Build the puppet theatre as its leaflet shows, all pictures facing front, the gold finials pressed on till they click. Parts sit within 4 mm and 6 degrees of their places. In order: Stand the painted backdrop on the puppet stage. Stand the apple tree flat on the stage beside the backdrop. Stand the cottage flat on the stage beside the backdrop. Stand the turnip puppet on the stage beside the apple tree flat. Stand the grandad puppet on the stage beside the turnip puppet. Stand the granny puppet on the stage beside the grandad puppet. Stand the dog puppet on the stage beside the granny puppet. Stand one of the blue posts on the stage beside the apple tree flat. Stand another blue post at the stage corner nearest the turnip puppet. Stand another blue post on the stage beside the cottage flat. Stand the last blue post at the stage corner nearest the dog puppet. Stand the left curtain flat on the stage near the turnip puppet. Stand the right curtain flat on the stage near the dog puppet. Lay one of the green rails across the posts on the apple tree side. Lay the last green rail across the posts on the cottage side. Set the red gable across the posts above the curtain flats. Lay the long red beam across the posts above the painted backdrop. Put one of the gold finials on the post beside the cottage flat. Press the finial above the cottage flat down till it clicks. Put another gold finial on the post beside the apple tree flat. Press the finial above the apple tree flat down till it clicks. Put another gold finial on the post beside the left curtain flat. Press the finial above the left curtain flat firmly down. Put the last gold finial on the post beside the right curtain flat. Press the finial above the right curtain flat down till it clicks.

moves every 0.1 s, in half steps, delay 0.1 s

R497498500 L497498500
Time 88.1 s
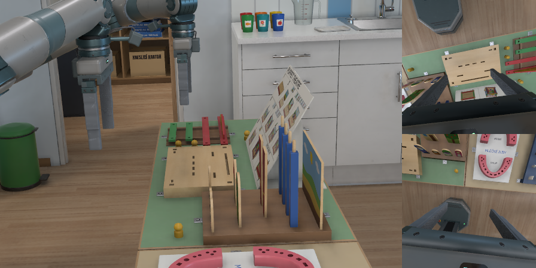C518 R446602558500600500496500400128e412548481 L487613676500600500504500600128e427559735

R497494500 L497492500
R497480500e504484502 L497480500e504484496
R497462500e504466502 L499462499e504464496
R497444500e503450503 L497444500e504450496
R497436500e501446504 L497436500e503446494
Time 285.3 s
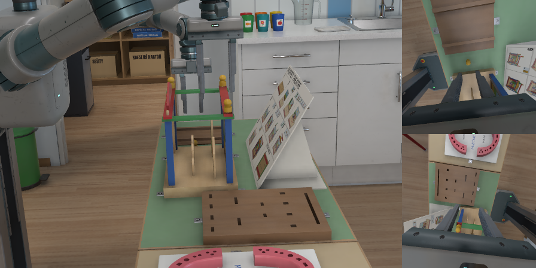C518 R508593612500600500400500499060e462530540 L490646733500599487600500501040e446570815

L497584500e506536495
L497560500
L499532499
hold
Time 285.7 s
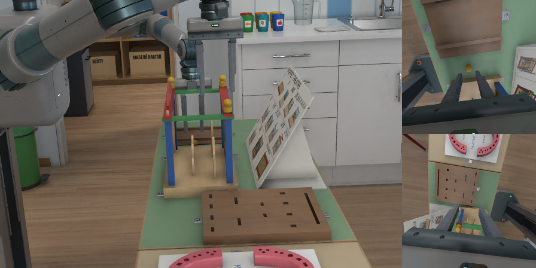C518 R508593612500600500400500499060e462529540 L490659733500599486600500501040e447576814

hold
hold
L497516503
L497536503
L497552503
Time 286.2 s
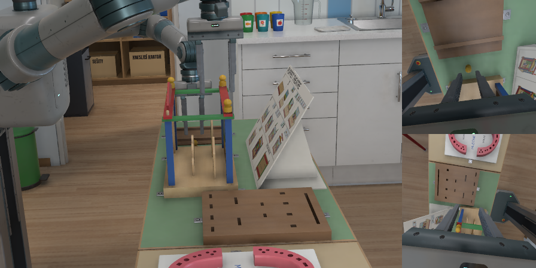C518 R508593612500600500400500499060e462529540 L490661734500599487600500501040e447577814

L499556501
L497548500
L499536499
L499520499
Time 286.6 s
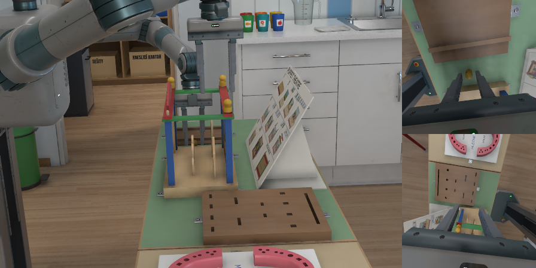C518 R508593612500600500400500499060e462529540 L490670734500599486600500501040e447582813

hold
hold
hold
L497498500500500500460
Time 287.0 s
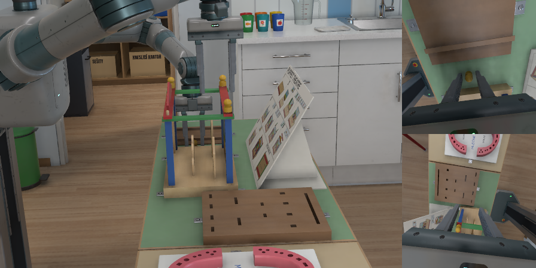C518 R508593612500600500400500499060e462529540 L490672734501599486600500501040e448582813

hold
hold
hold
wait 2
L499466499
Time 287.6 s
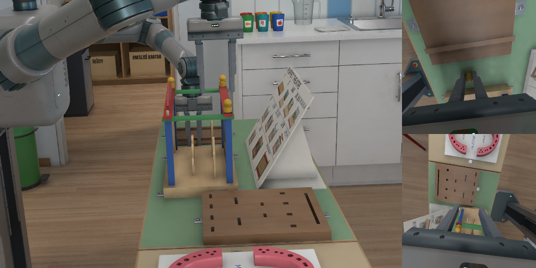C518 R508593612500600500400500499060e462529540 L490672734500599486600500501021e447582813

L499434499e498464507
L499400499
L497382500
L497372500
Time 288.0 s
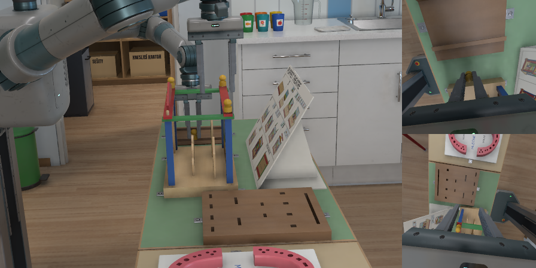C518 R508593612500600500400500499060e462529540 L490657734501599486600499501021e446575815

L499370499
L497370494
L496372490e506442495
L494372479e515438486
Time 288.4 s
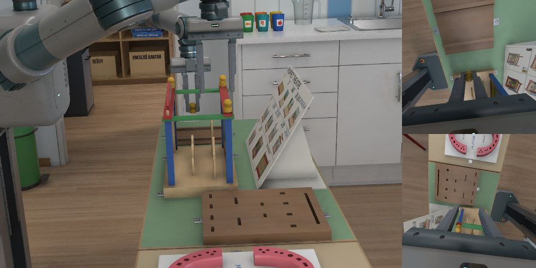C518 R508593612500600500400500499060e462529540 L490634733501599486600499501021e446565815

L493376469e522438480
L489380453e532438470
L488388440e543438458
L486400423e553438445
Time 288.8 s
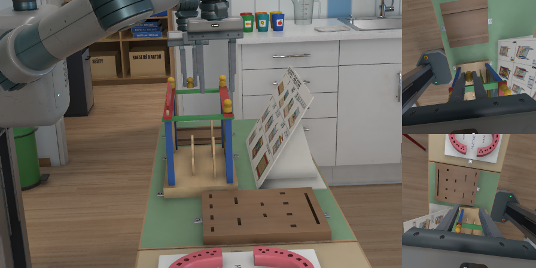C518 R508593612500600500400500499060e462529540 L488613726501599487600499501021e450554811

L483412409
L480428396
L479442386
L476458380e567452408
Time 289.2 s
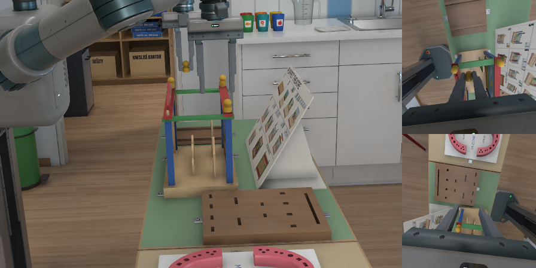C518 R508593612500600500400500499060e462529540 L486599708501599487600500501021e462543798

L476470377e564454402
L476480375e563460395
L476486375e559466390
L478490373e554470384
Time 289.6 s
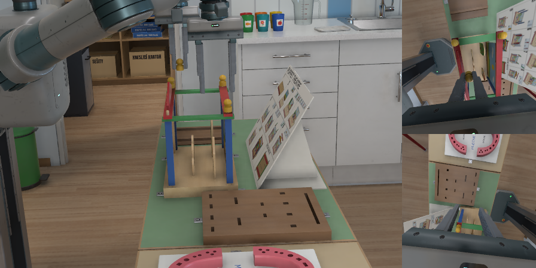C518 R508593612500600500400500499060e462529540 L482595686500599487600500501021e473534779

L476490375e548472381
L475490373e542476378
L476494375e535480377
L476506377e531490378
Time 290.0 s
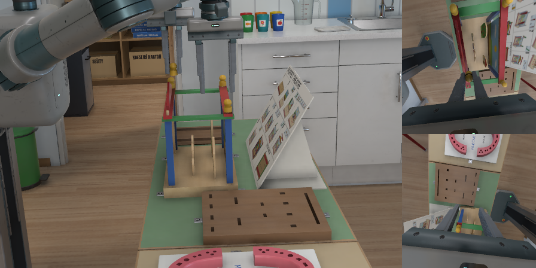C518 R508593612500600500400500499060e462529540 L478593663500599487600500501021e481529756

L477520382e527498382
L481550403e526518402
L486574429e525536427
L491576461
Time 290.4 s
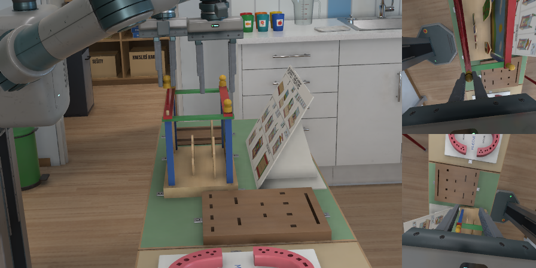C518 R508593611500600500400500499060e462529540 L475601644500599487600500501021e486530737

L495562486
L496536498
hold
hold
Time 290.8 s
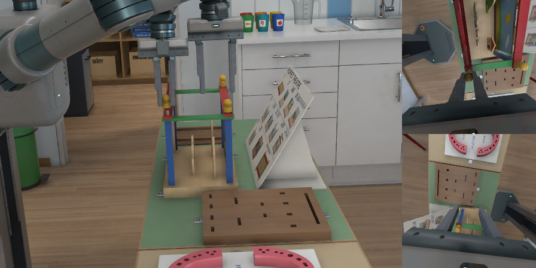C518 R508593612500600500400500499060e462529540 L475609642500599487600500501021e488535735

hold
hold
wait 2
L498498504
L500498506
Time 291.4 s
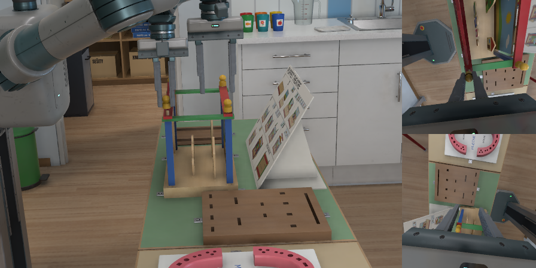C518 R508593612500600500400500499060e462529540 L475609642500599487600500501021e488535735

hold
L498498504
hold
hold
